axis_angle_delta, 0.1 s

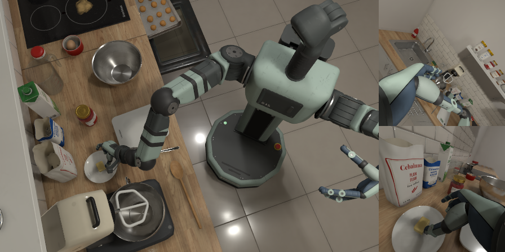R 549 -535 995, 47 -37 -80, -54 -84 7, 47, tips 13 -1 104, 13 79 105, 5 37 62, -8 34 55. L 408 131 1572, 0 -100 -7, -90 -3 42, 81, tips 13 10 103, 18 -89 104, 3 -89 105, -11 -90 102. Camera 658 -88 2235, -29 -14 -95, -44 90 0

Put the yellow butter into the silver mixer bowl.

right position: 0.3 1.1 -1.6; rotation: 0.03 -0.95 -0.32 6.3; gripper: 4.6; thumb: 0.0 0.0 0.0; index: 0.0 0.0 0.0; middle: 0.0 0.0 0.0; ring: 0.0 0.0 0.0
left position: 0.0 0.0 0.0; rotation: 0.13 -0.99 0.07 0.1
